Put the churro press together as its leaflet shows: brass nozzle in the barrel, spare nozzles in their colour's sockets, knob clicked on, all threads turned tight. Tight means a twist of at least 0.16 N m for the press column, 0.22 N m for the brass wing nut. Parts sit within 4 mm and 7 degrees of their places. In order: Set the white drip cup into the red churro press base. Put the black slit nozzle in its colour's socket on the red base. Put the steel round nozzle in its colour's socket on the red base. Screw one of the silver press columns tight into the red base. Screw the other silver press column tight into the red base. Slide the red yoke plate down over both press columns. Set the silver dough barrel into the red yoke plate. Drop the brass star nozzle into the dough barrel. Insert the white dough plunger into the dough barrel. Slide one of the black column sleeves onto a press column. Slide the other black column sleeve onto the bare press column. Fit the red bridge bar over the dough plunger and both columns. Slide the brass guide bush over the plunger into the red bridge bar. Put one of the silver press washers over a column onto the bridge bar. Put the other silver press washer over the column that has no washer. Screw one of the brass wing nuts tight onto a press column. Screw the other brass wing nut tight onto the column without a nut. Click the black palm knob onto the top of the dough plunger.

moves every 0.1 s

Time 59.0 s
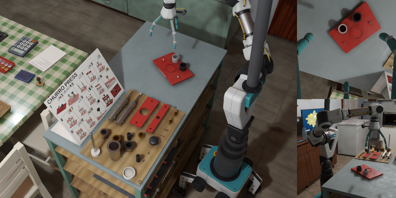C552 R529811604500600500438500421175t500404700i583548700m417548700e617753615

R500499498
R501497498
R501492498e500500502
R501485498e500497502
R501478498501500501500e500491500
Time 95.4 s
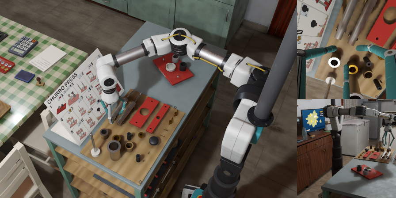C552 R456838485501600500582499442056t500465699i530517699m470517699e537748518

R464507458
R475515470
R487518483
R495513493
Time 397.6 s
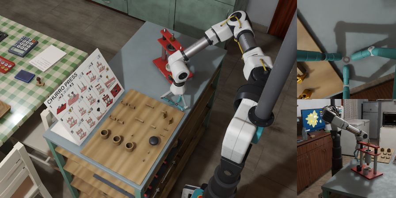C552 R541872526500600500600500503023t500482667i516509667m484509668e610753557

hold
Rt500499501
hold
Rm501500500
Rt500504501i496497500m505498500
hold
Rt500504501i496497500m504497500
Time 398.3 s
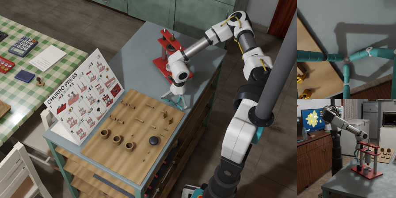C552 R541872526500600500600500503015t500486667i512507667m488507668e610753557

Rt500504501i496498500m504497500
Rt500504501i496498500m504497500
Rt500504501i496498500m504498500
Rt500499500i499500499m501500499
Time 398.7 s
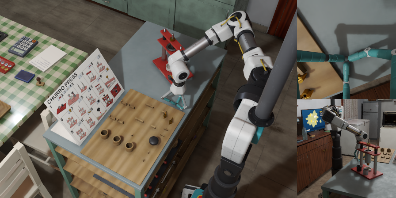C552 R541872526500600500600500503009t500490668i510506668m490505668e610753557

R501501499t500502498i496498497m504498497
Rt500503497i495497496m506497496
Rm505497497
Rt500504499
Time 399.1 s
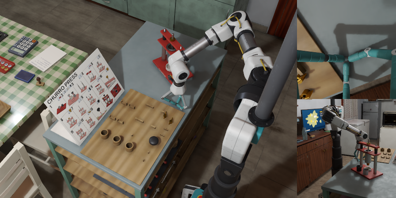C552 R541872526500600500600500503009t500489666i509506667m491505667e610753557

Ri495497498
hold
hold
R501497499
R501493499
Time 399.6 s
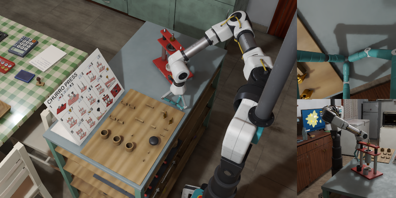C552 R541872526500600500600500503009t500489667i509506667m490505667e610753557

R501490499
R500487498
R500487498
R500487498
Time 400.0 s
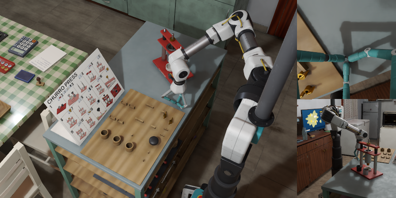C552 R541869526500600500600500503009t500489667i509506668m490505667e612752557

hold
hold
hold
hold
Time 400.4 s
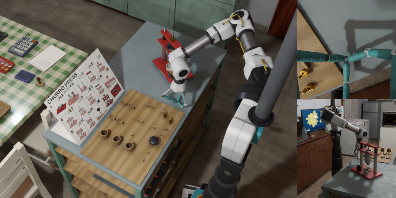C552 R541867526500600500600500503009t500489667i509506668m490505667e612751558

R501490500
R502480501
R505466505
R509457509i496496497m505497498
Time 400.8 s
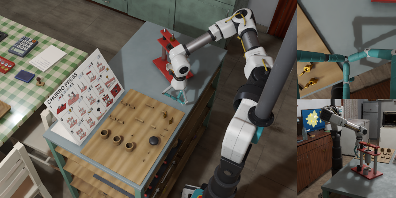C552 R542861527500600500600500503009t500489667i509506668m490505667e615750558

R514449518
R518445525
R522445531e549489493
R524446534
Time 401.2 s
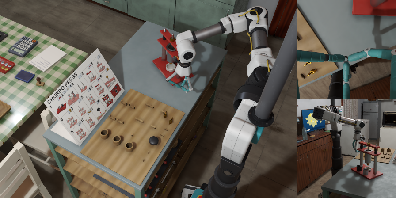C552 R548843535499600500600501503009t500489667i510505668m491505668e629746556

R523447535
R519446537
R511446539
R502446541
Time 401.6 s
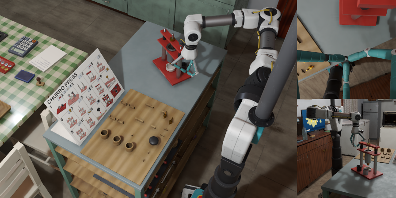C552 R553826548499600500600501503009t500489667i510505668m491505668e641745554

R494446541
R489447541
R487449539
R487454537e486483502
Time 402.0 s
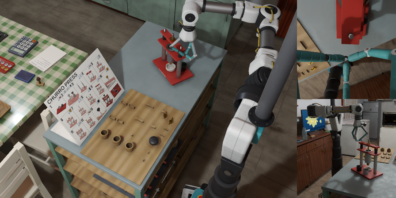C552 R550810562500600499600500503009t500489667i510505668m491505668e640742554

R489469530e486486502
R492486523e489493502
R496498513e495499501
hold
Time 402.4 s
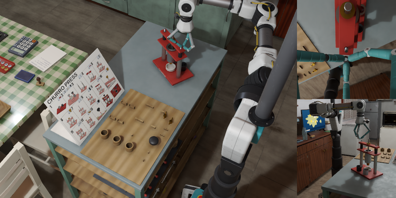C552 R548805569500600499600500503009t500489667i510505668m491505668e635738555

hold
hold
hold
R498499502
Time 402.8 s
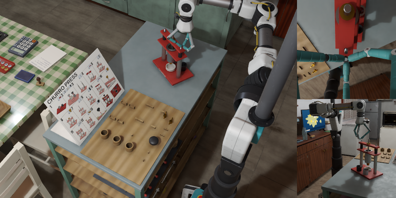C552 R548805570500600500600500503009t500489667i510505668m491505668e635738555

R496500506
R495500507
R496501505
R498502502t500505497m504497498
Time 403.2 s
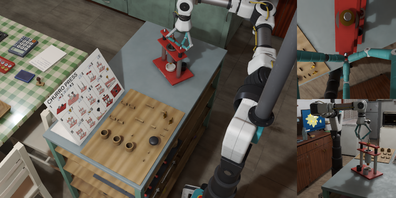C552 R546806572500600500600500503009t500489667i510505668m491505668e634738555

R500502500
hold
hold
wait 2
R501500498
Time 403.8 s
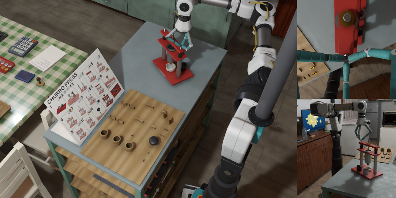C552 R546806573500600500600500503009t500489667i510505668m491505668e633738555

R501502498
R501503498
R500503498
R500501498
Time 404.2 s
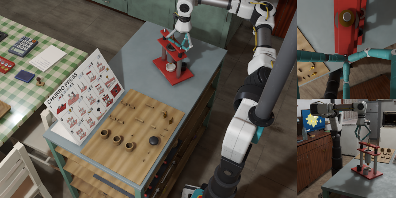C552 R546808573500600500600500503009t500489667i510505668m491505668e634738555

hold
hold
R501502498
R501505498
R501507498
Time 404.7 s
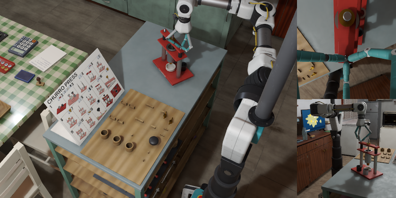C552 R546809572500600500600500503009t500489667i510505668m491505668e634739555

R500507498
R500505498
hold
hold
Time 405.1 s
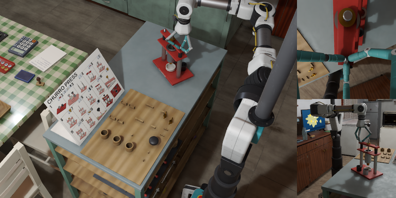C552 R546811572500600500600500503009t500489667i510505668m491505668e634739555

hold
hold
Rt500502498i498498499m502498499
Rt500499500i499500500m500499500
Ri501501500m499501500
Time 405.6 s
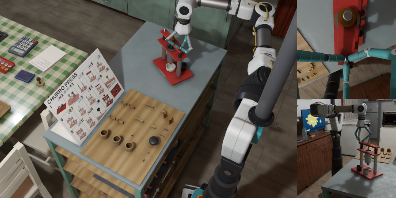C552 R546811572500600500600500503009t500489667i510505668m491505668e634739555

Rt500498500i502501500m498501500
Rt500497500i503501500m497502500
Rt500494500i505503500m495503500
Rm495503500
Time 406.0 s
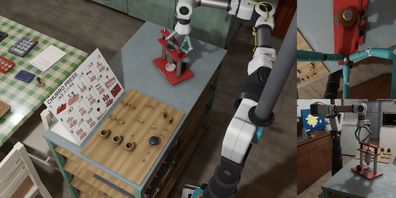C552 R546811572500600500600500503017t500485667i513507668m487507668e634739555

Ri503502500
hold
hold
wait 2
R501493499
